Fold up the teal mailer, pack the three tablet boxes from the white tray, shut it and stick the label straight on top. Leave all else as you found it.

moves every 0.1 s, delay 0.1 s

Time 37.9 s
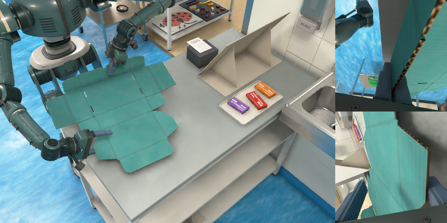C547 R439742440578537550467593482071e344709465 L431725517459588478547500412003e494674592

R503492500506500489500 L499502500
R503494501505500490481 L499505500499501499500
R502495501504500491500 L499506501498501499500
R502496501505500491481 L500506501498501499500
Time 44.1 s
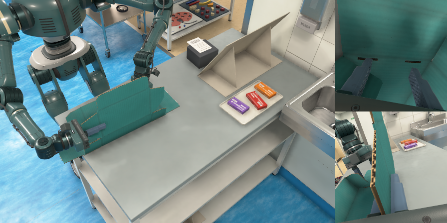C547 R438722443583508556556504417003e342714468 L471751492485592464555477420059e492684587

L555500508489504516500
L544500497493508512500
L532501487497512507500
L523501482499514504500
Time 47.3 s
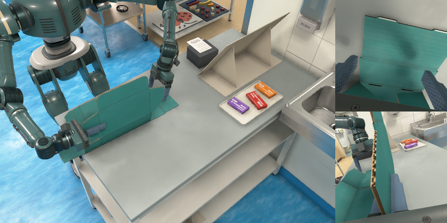C547 R438722443582508556556505417003e342715468 L487748514471593478555498417102e494680601

L530511525499500505500
L518509511
L507504503
hold
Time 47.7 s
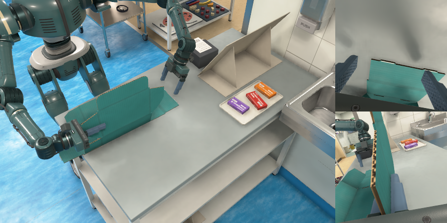C547 R438722443582508556556505417003e342715468 L497750523464590477555500417102e494682605

L500501500
L500501500
R498502498501500499500 L498505503
R495500496503500496500 L496510507500498500500
R493499494504501494500e499499501 L497510506
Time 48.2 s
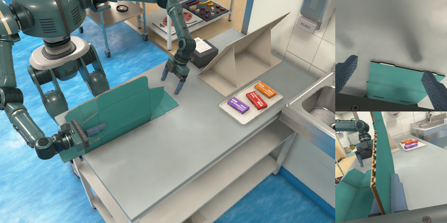C547 R437722443582506556556505417003e342715468 L497752524465591477555500417102e493683606

R492500494504501494500 L498505502
R493502495504500495500 L495503496
R497504498502500498500 L490502492
R500506500501500500500 L490497492
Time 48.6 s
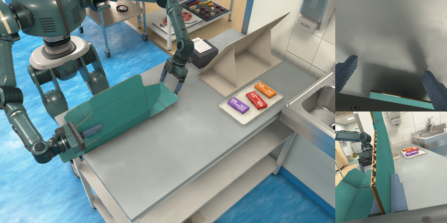C547 R435720441583498556556505418003e342714468 L495754524465591476557500418102e493683606

R501506501500500501500 L492492494
R503506502499500503500 L494487495
R504505503498500503500 L495482496
R505504504498500503500 L494477495
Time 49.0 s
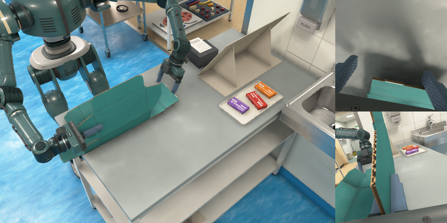C547 R436722442583503556556505417003e342714468 L491751522465591476557500418102e494681606

R505502504498500503500 L492475493499500500504e501490501
R504502503498500502500 L487478490493496495500e500489512
R502501502499500501500 L482483487484490488504e498490525
R501501501 L477486484481486486500e497494525
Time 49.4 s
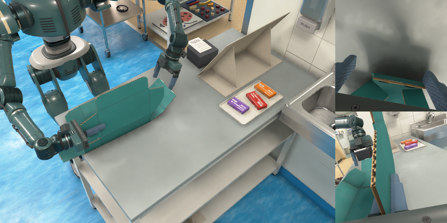C547 R438722443582508556556505417003e342714468 L487741518472590468560491421109e494677611

L473487481482485487491
L469493496486495488500
L467499518491506489500
R501501500499501500500 L466505519496505489500
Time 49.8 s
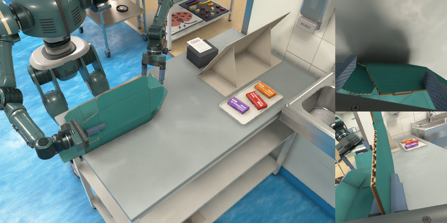C547 R438722443582508557557506418003e342714468 L475737515494583444565460435101e492677620

L466509505501498488503
R501501497 L465510489505489491500
L466509480506481495500
R499500502498502499500 L473504481505477498500
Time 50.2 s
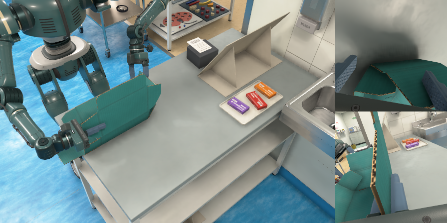C547 R437722443582508557557506418003e342714468 L460740516511584446564452440104e494683604

R497500507497501499500 L480502485504476500495
R495500509497501498500 L492500486502482499500
R495500509497501498500 L504498484500490496488
R494499509496501498500 L514495477498495493500
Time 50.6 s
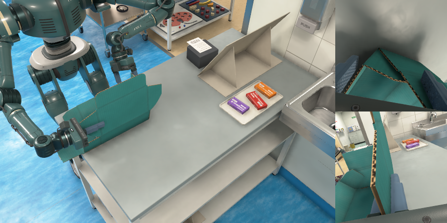C547 R436722445582508556556503417003e339717469 L453740510527585455578453458099e492687588

R494500509497500499500 L518492471496497492500
R496501506498499500500 L514493478
R499501504 L506497490498499498500
L502499498499500499500
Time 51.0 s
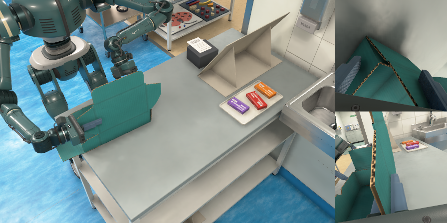C547 R434721448583508555555497417003e334720470 L459737500537581454576445465092e490687580

hold
L500500499500501500497
L499498495498513496500e503493508
L498496490497529492496
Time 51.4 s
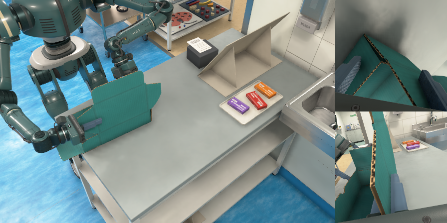C547 R434721448583508555555497417003e334720471 L459737500537580453575445465092e490687581

L495497490499538492500
L491500491503542494500
R500501501500499501500 L490505492510541496500
L491509493516538497500
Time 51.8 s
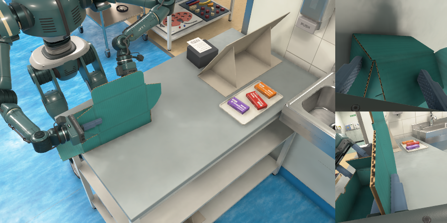C547 R434721448583508555555497417003e334720471 L457737496513578439537439430088e493679589

R501501501 L494513494522531497500
L497515497525522496504
L501515501523514496500
L505514506520510497522e492492473
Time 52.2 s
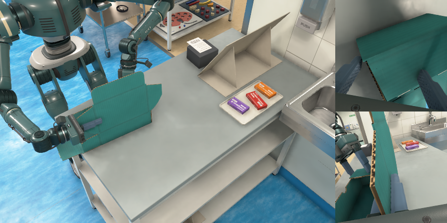C547 R434721448584508554555497416003e334720471 L454741494497594466500466406092e491672576

L508512510515511495500
L512508511510515491506
L515506505504522489500
L518505495498528488477
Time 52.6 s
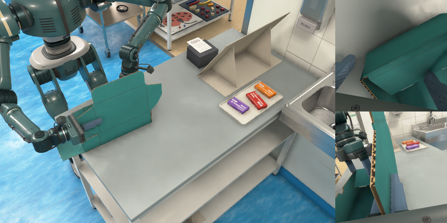C547 R434721449583508555555498417003e334720471 L458745498502599483478484404107e489669571

L517505485494531489500
L514506478493532492460
R499501500 L508508473493532493467e498504495
L503510473492531493468e497505493
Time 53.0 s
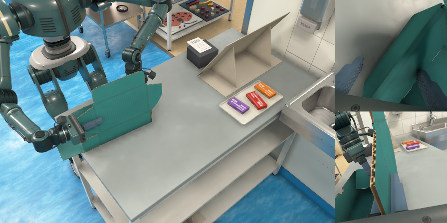C547 R434721449583508555555498416003e334720471 L464747491506596472434483427076e489671571

L503512481494521487500
L505513491496508479472
L505509498497501482500
L505504501499499491490
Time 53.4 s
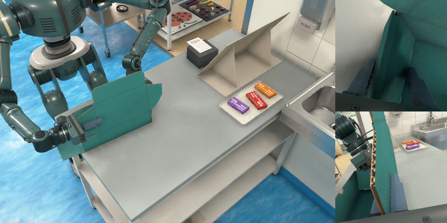C547 R434721448583508555555498416003e334720471 L466751484520591463415497447041e486672566

L505502503500499498490
L507501504501500500490
L507500504500500500475
L505500503500499500490
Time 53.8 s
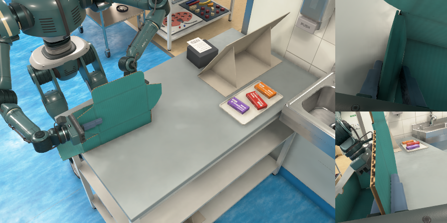C547 R434721449583508555555498417003e334720471 L468752485523590463415499447026e487672567

L504501502501499499490
L501501500501499498491
L501501500500499499491
L501501500500500499493
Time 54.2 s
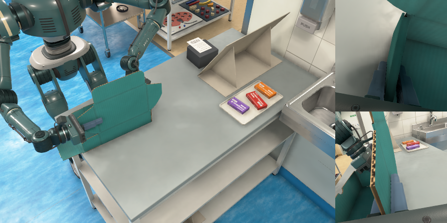C547 R434721449583508555555498417003e334720471 L469752486523590463416499446012e487672568

L500501499500500499495
L499501499500500499495
L499501498500499499495
hold
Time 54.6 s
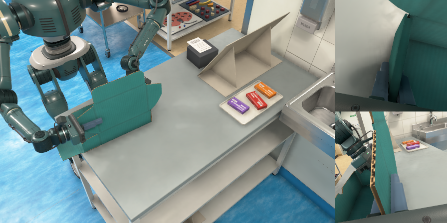C547 R434721449583508555555498417003e334720471 L470752486523590463416500446009e487671568

hold
R500501501500499501508 L501504499501500498508
L502508499502501497500
L502513499502501496500
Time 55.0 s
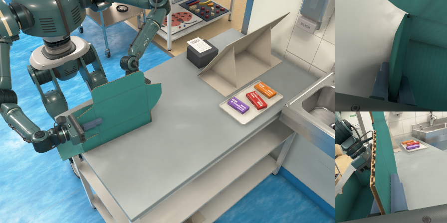C547 R434721449583508555555498417003e334720471 L470752486524590463415501447009e487671567

R501501500 L502517500502500496508
R501501500500499501508 L502521500502499497508
R502501500500499501515 L502523500
L502522500501499497508
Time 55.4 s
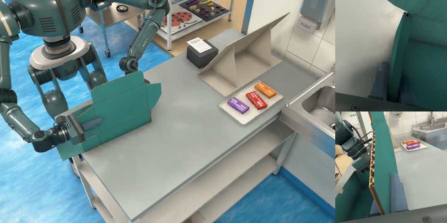C547 R433721449583508555555497417004e334719471 L470753486525590465415503448011e486672566

hold
hold
R499500496500500500514
R484498486
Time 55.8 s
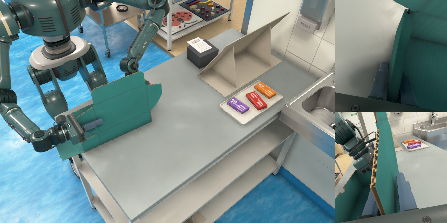C547 R433721449583509556556498417018e334719471 L470753487524591467415504448011e486672565

R468497474500501501516 L503519498498499496510
R461500469498502504500e474489490 L503519498498499496503
R462507472494503508509e470487490
R464519474487508517500
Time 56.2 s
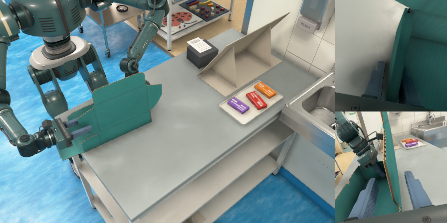C547 R419721439583513553554497416047e324715467 L470754487524592468415504448014e486672565

R465530475481512526506
R472537480478512528500 L503519498
R486540489480509526500 L503518497
R505545502483506522500 L502510497494498499500
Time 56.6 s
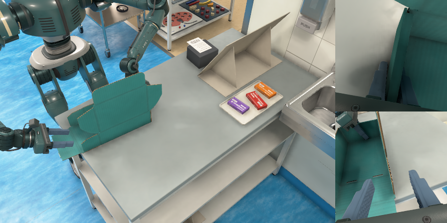C547 R405734431578555531542490410056e308710466 L469754487524592468414505448014e486672565

R517545510486504518500 L502501497493498501497
R514529509491502510500 L502500497494499499496
R505509503 L502501497495499498500
R500501501500500501500 L501502499497499498497
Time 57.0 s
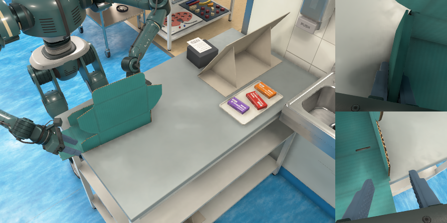C547 R410748434565575515541483410056e310711466 L470753486521591465415500448010e487672567

L501503499
L501503499
hold
hold
hold
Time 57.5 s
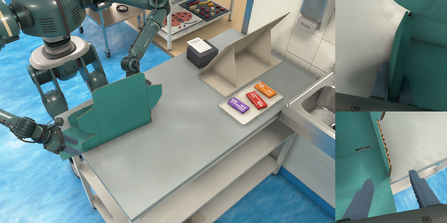C547 R410748434564575516541484410056e311711466 L470753486522591464415500447009e487672567

hold
R500502499
hold
R501501500
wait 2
